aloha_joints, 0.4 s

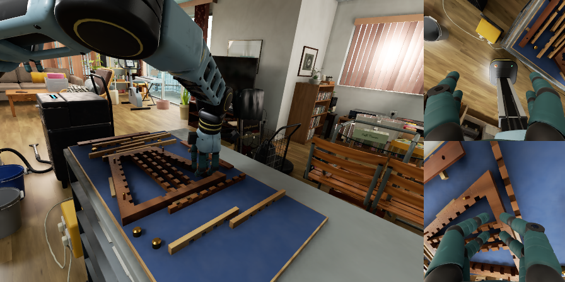R joints 43 107 -68 102 -71 55 -45, 353 -526 80, 17 14 -98, -80 -56 -22, 16, tips 19 -16 131, 19 16 131, -19 16 131, -19 -16 131. L joints 119 47 -93 115 -65 98 -21, 385 143 308, 0 0 -100, 0 -100 0, 112, tips 19 66 131, 19 -66 131, -19 -66 131, -19 66 131. Torso joints 747. Base. Camera -172 -666 372, 91 21 -35, 25 -97 8
[2.069, 0.813, -1.618, 2.003, -1.127, 1.711, -0.358, 1.00, 0.019, 0.066, 0.131, 0.019, -0.066, 0.131, -0.019, -0.066, 0.131, -0.019, 0.066, 0.131, 0.746, 1.873, -1.187, 1.781, -1.244, 0.964, -0.780, 0.14, 0.019, -0.016, 0.131, 0.019, 0.016, 0.131, -0.019, 0.016, 0.131, -0.019, -0.016, 0.131, 0.747, 0.000, 0.000, 0.000]

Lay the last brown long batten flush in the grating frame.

[2.069, 0.813, -1.618, 2.002, -1.127, 1.712, -0.358, 1.00, 0.019, 0.066, 0.131, 0.019, -0.066, 0.131, -0.019, -0.066, 0.131, -0.019, 0.066, 0.131, 0.795, 1.781, -1.220, 1.487, -1.068, 1.105, -1.383, 0.14, 0.019, -0.016, 0.131, 0.019, 0.016, 0.131, -0.019, 0.016, 0.131, -0.019, -0.016, 0.131, 0.747, 0.000, 0.000, 0.000]
